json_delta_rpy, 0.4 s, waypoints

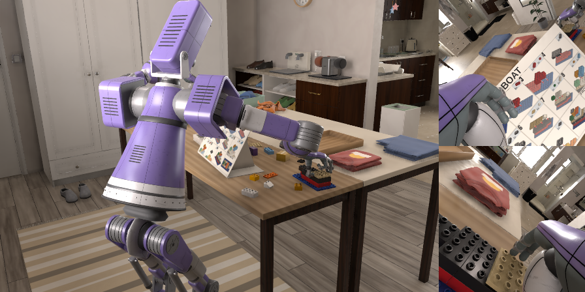R 530 -420 852, 11 -22 -97, 77 -59 22, 65, tips 16 16 107, 21 95 126, 3 97 125, -10 40 66. L 610 223 1113, 0 0 -100, -51 86 0, 46, tips 15 -17 124, 23 -78 125, 6 -78 125, -10 -41 66. Base. Camera -1073 -834 1498, 83 47 -30, 48 -88 -3

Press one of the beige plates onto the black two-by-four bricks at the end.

{"right": {"position": {"x": -0.1, "y": 0.0, "z": 13.4}, "grip": 0.67, "thumb": {"thumb_x": -0.1, "thumb_y": -0.6, "thumb_z": 0.4}, "index": {"index_x": 0.1, "index_y": 1.0, "index_z": 0.3}, "middle": {"middle_x": 0.0, "middle_y": -0.5, "middle_z": 0.1}, "ring": {"ring_x": 0.0, "ring_y": 0.0, "ring_z": 0.7}}, "left": {"position": {"x": 0.1, "y": 0.0, "z": 0.0}, "thumb": {"thumb_x": 0.1, "thumb_y": 0.2, "thumb_z": 0.0}, "index": {"index_x": 0.0, "index_y": -0.1, "index_z": 0.0}, "ring": {"ring_x": 0.0, "ring_y": 0.0, "ring_z": 0.1}}, "base": {"forward": -0.1, "left": -0.1, "turn_left": 0.0}}
